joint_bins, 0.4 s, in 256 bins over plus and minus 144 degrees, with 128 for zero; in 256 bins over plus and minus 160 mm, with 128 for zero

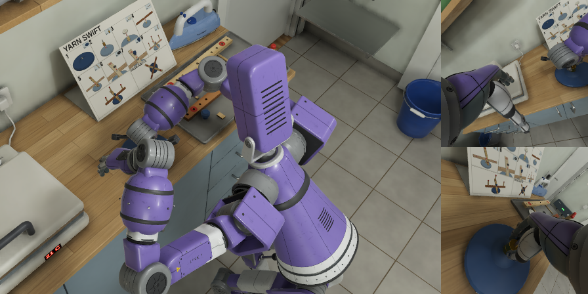R joints 137 1 -107 86 86 -106 145, 519 7 71, 0 -1 -100, 41 -91 1, 22, tips 15 27 124, 24 63 125, 6 65 125, -10 43 56. L joints 153 72 -62 121 100 -110 50, 376 280 336, 0 0 -100, -100 0 0, 96, tips 15 12 123, 21 -106 124, 4 -106 125, -13 -107 122. Torso joints 346. Base. Camera -130 843 1465, 25 -55 -80, -86 -50 8

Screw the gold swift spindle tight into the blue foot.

128 128 128 129 127 129 127 62 127 114 131 129 136 131 128 136 131 128 128 128 128 128 128 128 128 128 128 255 128 128 128 128 128 128 128 128 128 128 128 128 128 128 128 128
